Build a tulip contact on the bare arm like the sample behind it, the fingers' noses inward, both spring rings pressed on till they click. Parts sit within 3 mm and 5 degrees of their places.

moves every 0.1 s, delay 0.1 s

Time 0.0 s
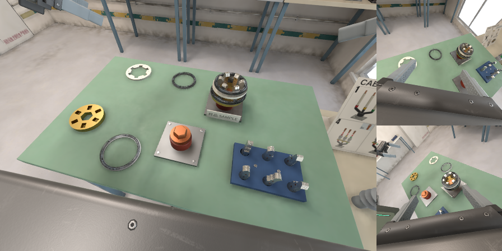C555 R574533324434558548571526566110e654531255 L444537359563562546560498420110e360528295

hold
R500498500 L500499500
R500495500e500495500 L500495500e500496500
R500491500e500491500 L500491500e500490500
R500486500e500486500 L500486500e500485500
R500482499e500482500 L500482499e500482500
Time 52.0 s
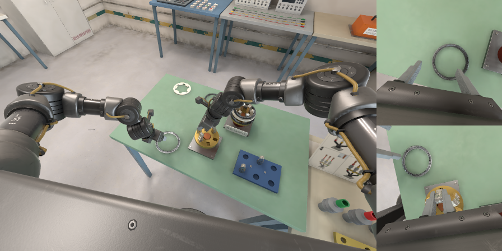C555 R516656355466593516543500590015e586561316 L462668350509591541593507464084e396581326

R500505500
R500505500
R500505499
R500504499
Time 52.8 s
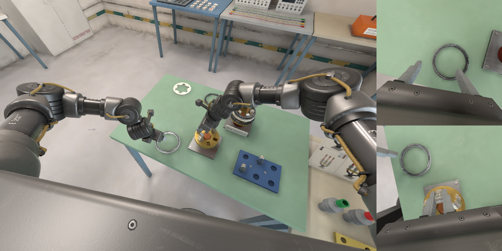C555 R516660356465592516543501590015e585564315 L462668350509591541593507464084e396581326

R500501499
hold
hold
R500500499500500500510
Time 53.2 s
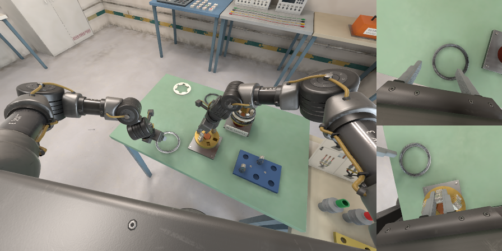C555 R516661356465592516543500590015e584564315 L462668350509591541593507464084e396581326

R500500500500500500506
hold
R501500500
hold
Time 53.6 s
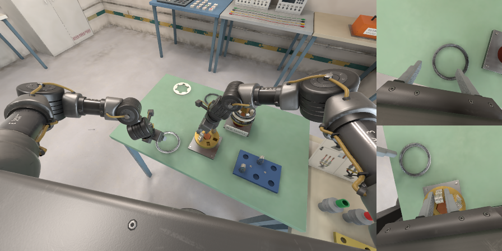C555 R516661356465592516543500590023e584564316 L462668350509591541593507464084e396581326

hold
hold
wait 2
R500490500
R500479499
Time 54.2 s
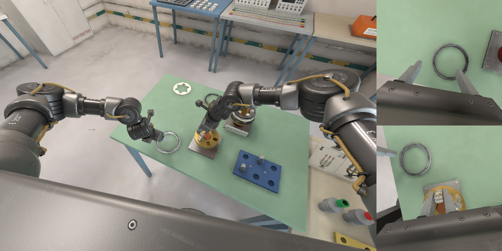C555 R516661356465592516543500590021e585564315 L462668350509591541593507464084e396581326

R504473497
R509475491500500500503
R521481481
R534488471500500500508
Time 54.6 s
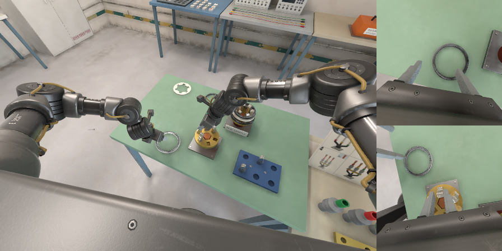C555 R518652354465592516543500590021e589558315 L462668350509591541593507464084e396581326

R542495464500500501500
R544499462500500501504
R543503462e548497477
R542506462500500501505e546500474
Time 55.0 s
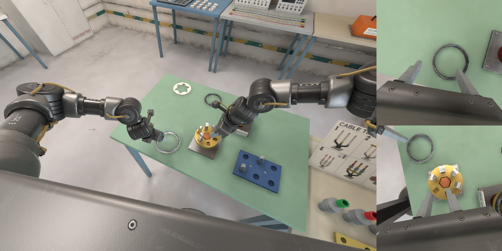C555 R533649341465592517543500590033e607555309 L462668350509591541593507464084e396581326

R540509463
R541512462
R542515463
R540519465500500501500
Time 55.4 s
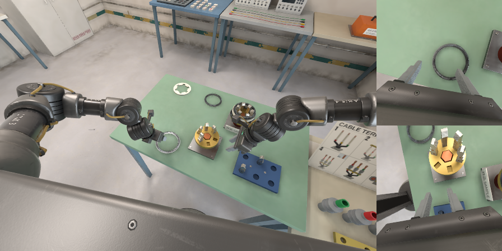C555 R550653326464592517543500590038e626557298 L462668350509591541593507464084e396582326

R534523470
R527527475
R516525485e510515485
R508521494e503511494
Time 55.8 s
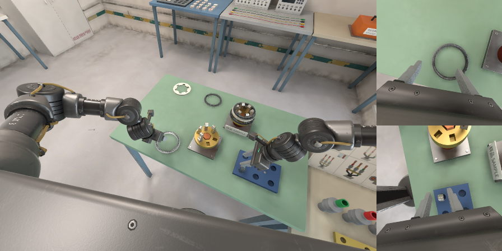C555 R564662313463591517543500590038e639563284 L461668350509591541593507464084e396582326

R502512499
hold
hold
hold
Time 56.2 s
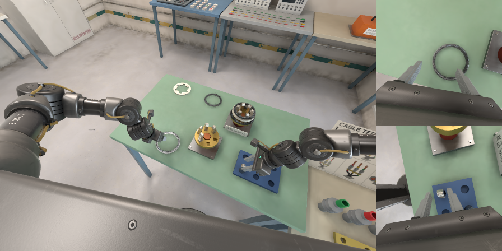C555 R566667311463591517543501590038e640567282 L462668350509591541593507464084e396581326

hold
R499505501
R499511502500501500494
R499516501
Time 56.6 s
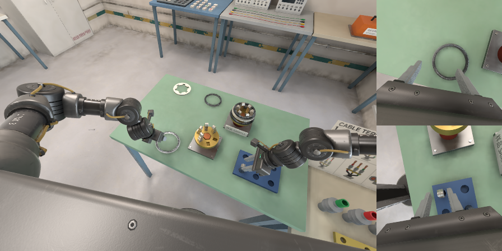C555 R566668312463591517543500590038e639567283 L462668350509591541593507464084e396581326

R500517500501500500492
R500516500
R500513500
R500507500
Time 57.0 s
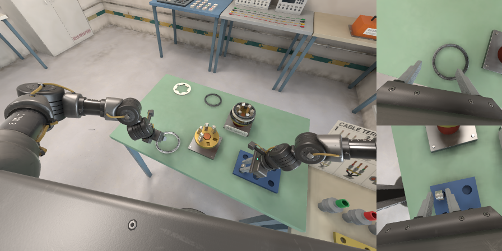C555 R566675312463591518543500590030e638572282 L462668350509591541593507464084e396581326

hold
hold
R500500499500500500470
hold
